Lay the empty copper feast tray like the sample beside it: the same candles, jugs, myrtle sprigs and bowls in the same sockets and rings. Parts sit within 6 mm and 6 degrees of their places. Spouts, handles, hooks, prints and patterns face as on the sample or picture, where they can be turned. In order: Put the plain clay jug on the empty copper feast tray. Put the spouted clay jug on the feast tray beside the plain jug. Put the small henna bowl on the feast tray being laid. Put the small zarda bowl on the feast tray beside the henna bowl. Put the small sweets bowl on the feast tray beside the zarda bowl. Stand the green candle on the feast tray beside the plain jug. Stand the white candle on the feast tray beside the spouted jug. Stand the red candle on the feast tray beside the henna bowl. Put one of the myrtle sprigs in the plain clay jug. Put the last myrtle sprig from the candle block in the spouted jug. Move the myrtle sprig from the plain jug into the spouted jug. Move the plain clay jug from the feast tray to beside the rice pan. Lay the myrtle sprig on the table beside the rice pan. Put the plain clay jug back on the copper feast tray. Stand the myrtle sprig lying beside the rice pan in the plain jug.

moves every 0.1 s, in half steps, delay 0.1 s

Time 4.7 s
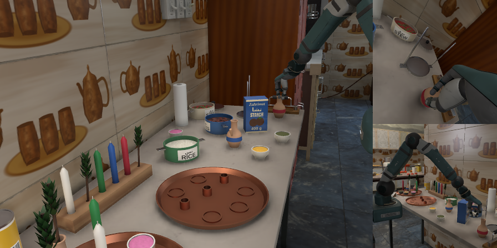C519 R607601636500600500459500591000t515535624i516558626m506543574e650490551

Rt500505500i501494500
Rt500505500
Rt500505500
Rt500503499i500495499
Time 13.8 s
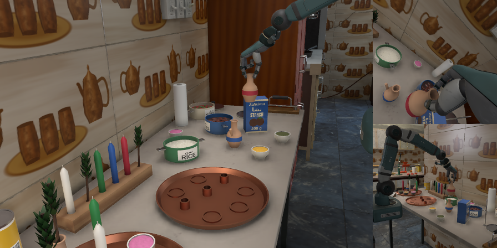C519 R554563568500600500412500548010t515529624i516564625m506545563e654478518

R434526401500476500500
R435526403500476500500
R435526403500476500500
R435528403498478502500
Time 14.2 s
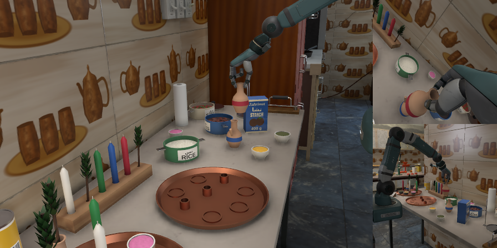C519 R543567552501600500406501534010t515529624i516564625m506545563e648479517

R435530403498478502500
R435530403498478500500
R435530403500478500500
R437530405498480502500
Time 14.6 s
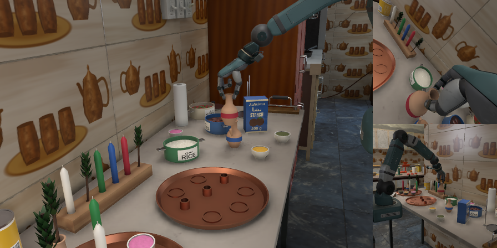C519 R528574531501600500401501517010t515529624i516564625m506545563e636483515

R437532405498482502500
R439534404498482500500
R438538407500482500500
R440540408500484502500
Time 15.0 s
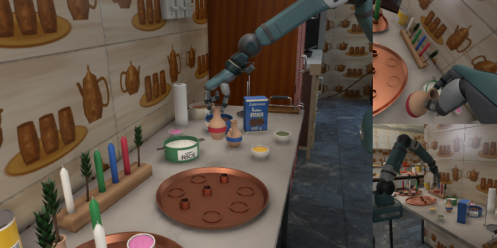C519 R517580514501600500400501505010t515529624i516564625m506545563e627487512

R442544410498484502500
R443548414498486502500
R449552425500488500500
R461552441500490500500
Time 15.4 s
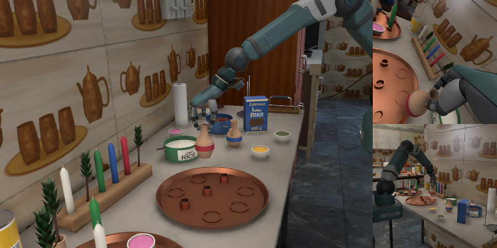C519 R504590495501600500400501493010t515530624i516564625m506545563e612499506

R478546464
R490534484498498502500t502510497i501490497
R499518496
hold
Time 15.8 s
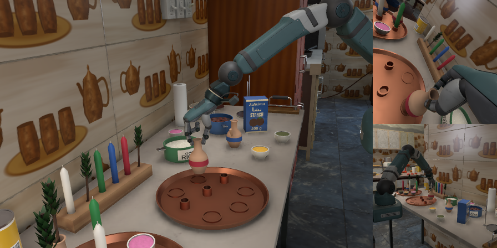C519 R501598490501600500400501491010t516530624i516564625m506545563e607503504

hold
R500498500
R500500500
R498510500
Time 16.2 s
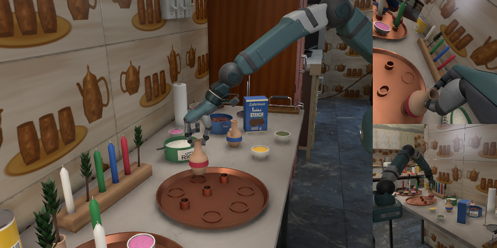C519 R501598490500600500400500491010t517530624i516564625m506545563e607503504

R496520501
R495528503
R495528503t499510498
R496522501
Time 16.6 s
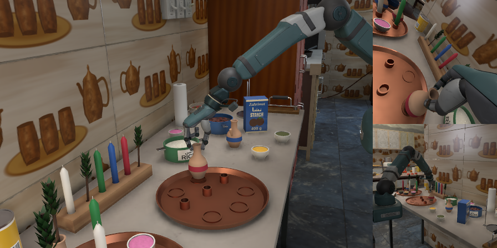C519 R500602490500600500400500491010t517530624i516564625m506545563e605505504

R500516500
hold
R502502502500500500500
hold
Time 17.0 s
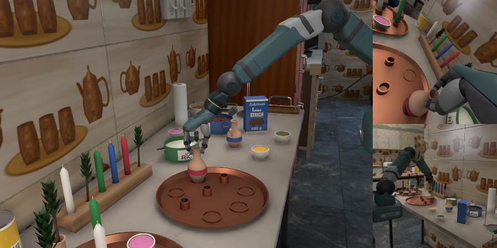C519 R500605491500600500400500491010t516530624i516564625m506545563e604507503

hold
R500504500t500507498i501492498
Rt500503499i500497499
Rt500499500i500501500
R500504500t500497500i500503500
Rt500495500i500505500
Rt499489500i500511500m500499505
Rt499491500i500509500m500498507
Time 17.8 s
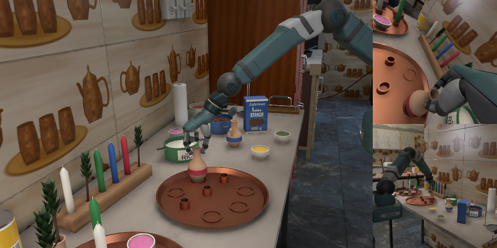C519 R500606490500600500400500491014t516527624i516567625m506545563e603507503

Rt499494500i500506500m500499509
Ri500501500
R500488500m500501504
R500472500
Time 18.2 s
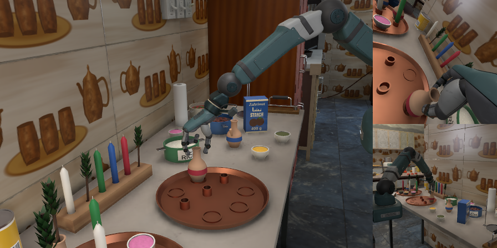C519 R500606490500600500400500491026t515518624i515575625m506543572e604507503

R504456507502498500500m500500502
R510446518504496501500
R525448540511492502500
R540456565519484502500
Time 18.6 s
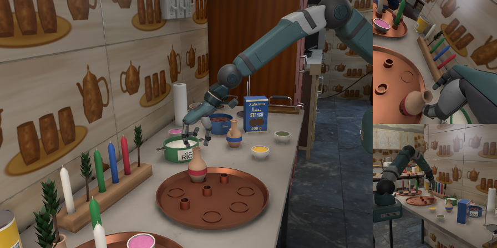C519 R501598492500600502401500490026t515518624i515575625m506543574e607503504

R550468583523482503500
R554478591526482505500
R557486594526482505500
R557490596528484506500
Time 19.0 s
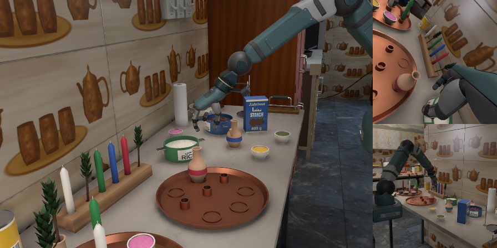C519 R510590508496599516402499478026t515518624i515575625m506543574e616494509

R557492596526486507500
R557494596526488507500
R557498598526490507500
R557502598526494509500
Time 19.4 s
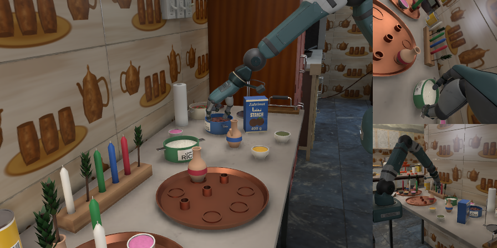C519 R522588527488593534405499468026t515518624i515575625m506543574e626488514

R557506598526496509500
R557508598526498509500
R554518593524500507500
R549528586522502508500
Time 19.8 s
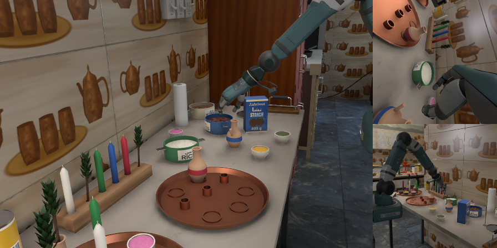C519 R533589547481584550407500464026t515518624i515575625m506543574e633485518

R536534562515502505500
R520536535509502502500
R507526515
hold
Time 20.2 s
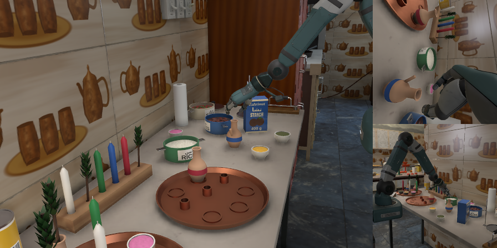C519 R540595560478577559406500465026t515518624i515575625m506543574e633486522

hold
hold
R500510498
R499522496
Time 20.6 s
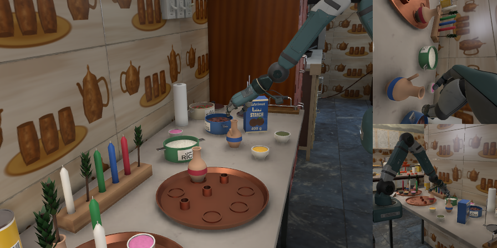C519 R541597561478577560406500466026t515518624i515575625m506543574e631486523

R501532496
R500538498t500505500i500496500
R500536498
R500528500i500496500
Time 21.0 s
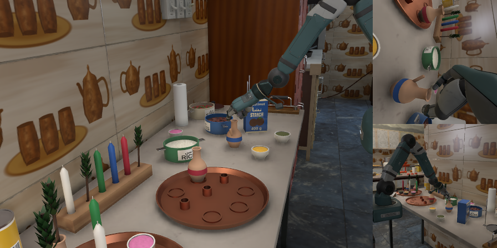C519 R541604560478577559406500465023t515520624i515573625m506543574e626489525

R500514500t500504500i500496500
Rt500503500i500496500
Rt500503500i500496500
Rt500504500i500496500
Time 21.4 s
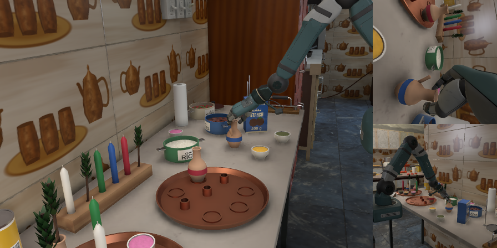C519 R541606560478577559406500465016t515525624i516568625m506543574e625490525

Ri500496500
Rt500504500i500496500
Rt500504500i500496500
Rt500499500i499500500
Rt500501499i500498499m500500499
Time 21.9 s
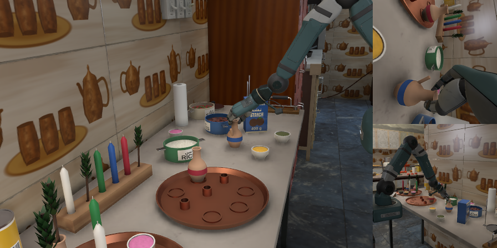C519 R541606560478577559406500465011t515528624i516565626m506543574e625490525

Rm500500498
Rt500503499i500496499
Rt500503500i500497500m500500498
hold
hold
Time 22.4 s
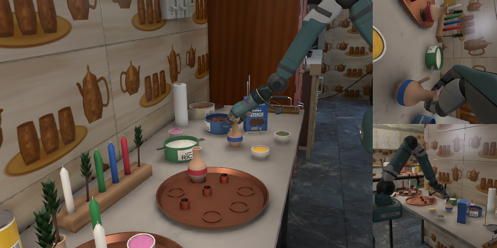C519 R541606560478577559406500465011t515528624i515565625m506543572e625490525

R500500500495504497500m500500499
R498500502487510497500
R496498503480516494500
R496498503474522493500
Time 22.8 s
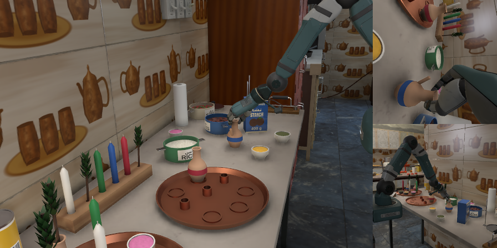C519 R541606560482581556405500470011t515528624i515565626m506543571e625490525

R497498505472524494500
R497498505472526494500
R497498505472526496500
R497498505473528498500
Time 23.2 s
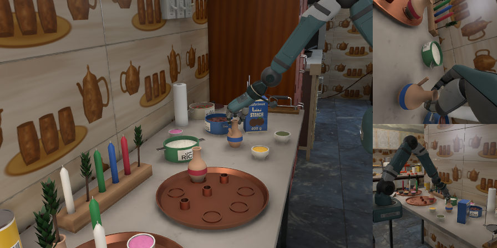C519 R540606560493590543401500484011t515528624i515564626m506543571e625490526

R499500506475530499500
R499500506475530499500
R499500504476530501500
R499500504478530503500
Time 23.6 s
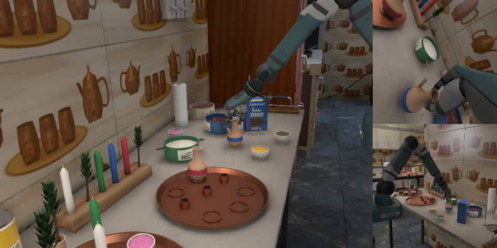C519 R540606561502597523400500508011t515528624i515564626m506543571e625491527

R499500504478530505500
R499500506478532505500
R501500506479532506500
R503500505479532506500
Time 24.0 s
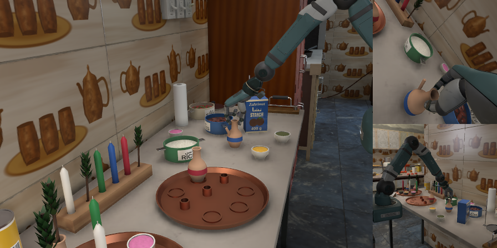C519 R540606561502600507405500530011t515528624i515564626m506543571e625491528

R503500505479532508500
R503500504482530510500
R503502504486524509500
R501500504489518506500
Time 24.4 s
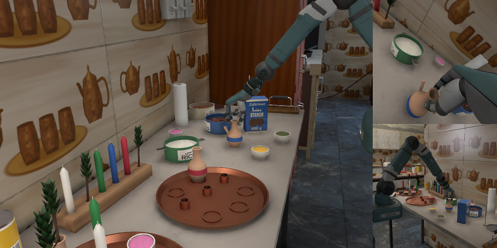C519 R540606561496600493413500550011t515528624i515564626m506543571e625491529

R500500502495510503500
hold
R500500500500500500500
hold
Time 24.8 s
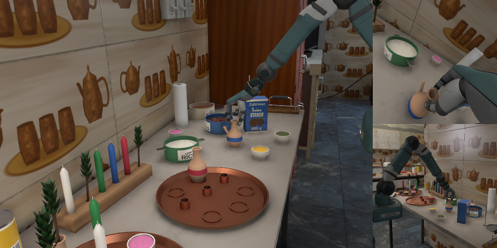C519 R540606561493599490417500555011t515528624i515564626m506543571e626491529

Rt501504499i500496499
Rt501506499i500495499m500500498
R500496500m500500497
R500486500t501506499i501495499
R500472498m500500497
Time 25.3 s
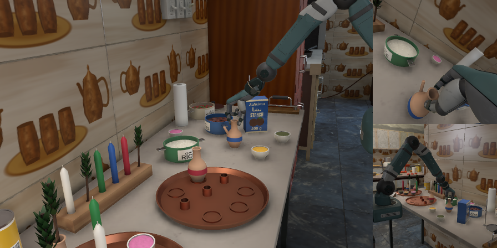C519 R540606561493599490417500555010t515529624i515564626m507544569e626490528

R494452489500498500500i501494498
R487436478500494500500
R473426459500490500500t501507498i501493498m500501499
R463426438500486500500t501508498i501492498m500501498
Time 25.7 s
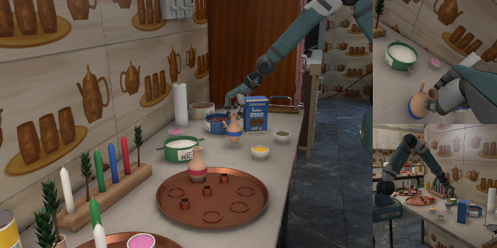C519 R539596558494599490415500553010t515529624i515564625m507544567e631487525

R453432422500482500500t501509498i501491498
R447440415500482500500t501510497i501490497m500500497
R445450411500480500500t501511497i502489497m500500498
R442456408500480500500t501512497i502488497
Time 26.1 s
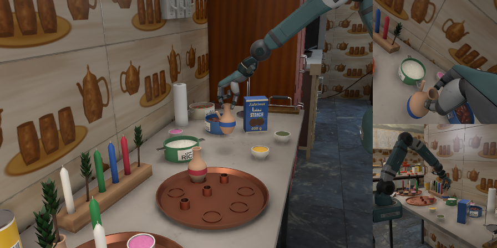C519 R529582543495599489409500542010t516529624i515563625m507545564e632485519

R441460404498480500500
R441464404498482500500
R441466404498482500500
R443468404500482500500
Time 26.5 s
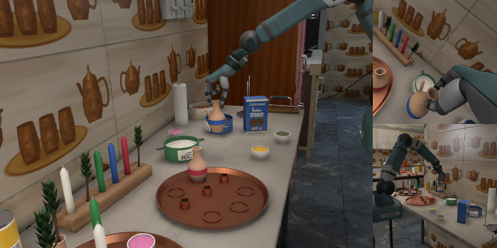C519 R517574524497599488404501529009t516530624i515563626m507545563e627488514

R443472402500482502500
R440476400500482502500
R440480400498484500500
R441488402498484500500
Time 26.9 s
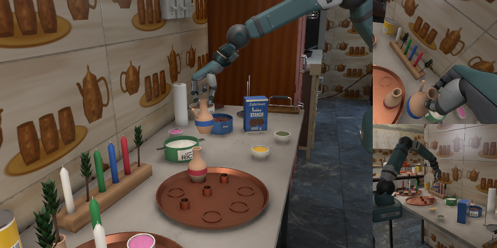C519 R506569507498599488402500518009t516530624i515563626m507545563e620491510

R441500402498484502500
R441512402500486502500
R446530407500486500500
R449550415500488500500
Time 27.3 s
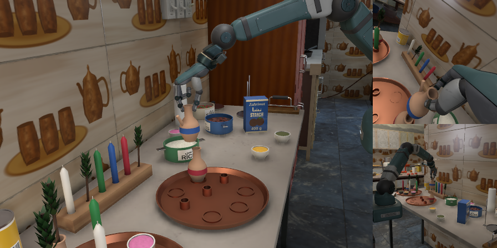C519 R493569488500599488400500507009t516530624i515563626m507545563e609501504

R459574431498492502500
R469588449498494502500
R483592467
R490584484
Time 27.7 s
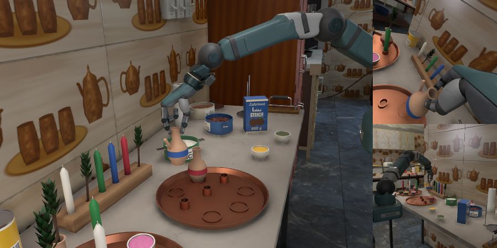C519 R484585472501599488400501499009t516530624i515563626m507545563e597517497

R496564493
R500540498
R502518500
hold
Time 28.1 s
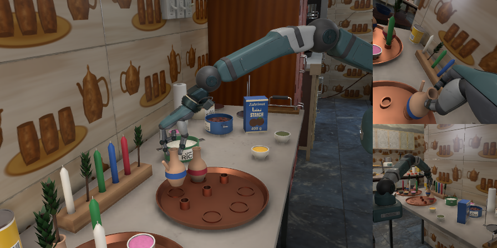C519 R483598471501599487400500499009t516530624i515563626m507545563e595520496

hold
R500498500500498500500
hold
R500498500500500500500
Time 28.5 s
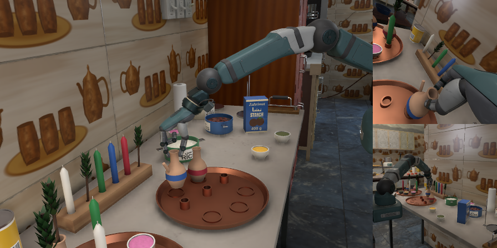C519 R483598471500599488400500499009t516530624i515563626m507545563e595521496

R500500502
R498510502
R495524505
R495530505
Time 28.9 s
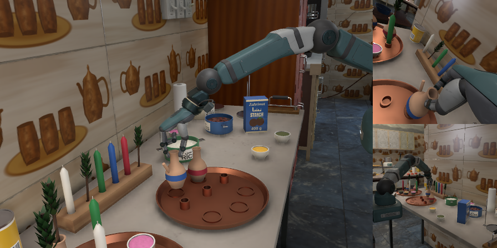C519 R483599471500599488400500499009t516530624i515563626m507545563e595521496

R497528505
R498520500
R499512494
hold
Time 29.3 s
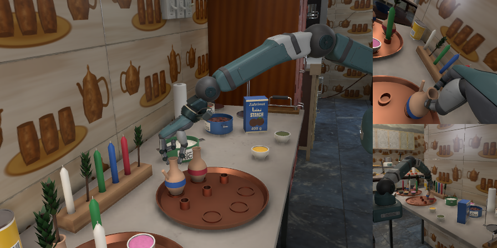C519 R482605471500599488400500499009t516530624i515563626m507545563e593525496

hold
hold
hold
R500504500t500506499i501494498
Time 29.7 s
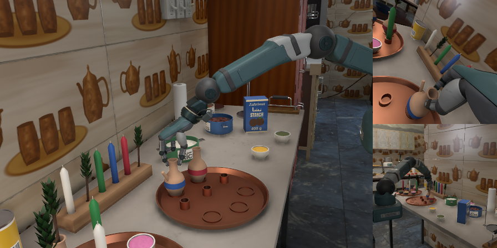C519 R482605471500599488400500499009t516530624i515563626m507545563e593525496

Rt500501500i500499500
Rt500498500i500502500
Rt500496500i500504500
Rt500490500i500511500m500500502
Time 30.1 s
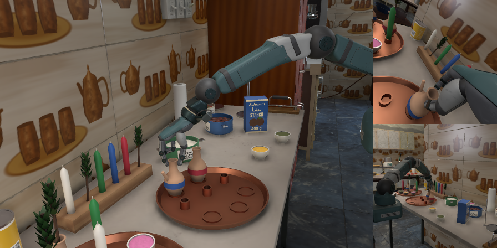C519 R482605471500599488400500499013t515527624i515565626m507545563e593525496

Rt500488500i500513500m500499505
Rt500493500i500508500m500500506
Rm500500506
Rm500500506
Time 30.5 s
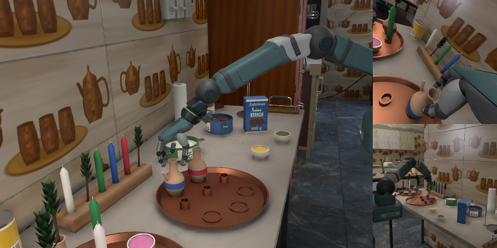C519 R482606471500599488400500499027t515518625i515576626m507544569e593525496

R500494500i500499500e500492500
R502482500m500500503e500482500
R502468500e500468500
R500458500e500460500
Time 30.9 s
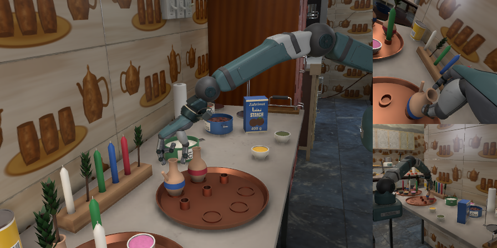C519 R482602471500599488400500499027t515518624i515575626m507544574e593521496

R500448500e500452500
R500444502e502450502
R500446502e502452502
R500454500e500456500
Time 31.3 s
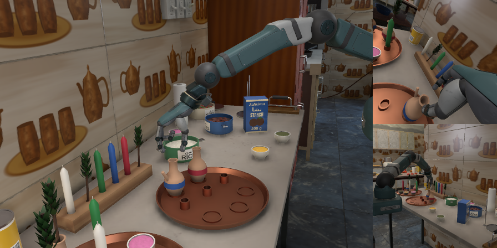C519 R482591471500599488400500499027t515518624i515575626m507544574e593511496

R500458500e500456500
R500456500e500456500
R500456500e500456500
R500456500e500456500
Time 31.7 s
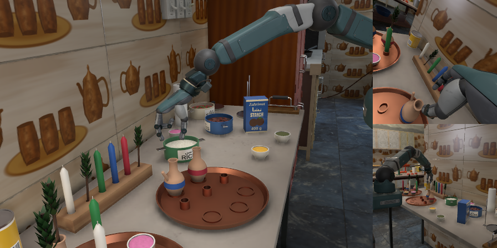C519 R482583471500599488400500499027t515518624i515575626m507544574e593505496

R500458500e500456500
R500456500e500456500
R500456502e500456500
R500454502e500454500
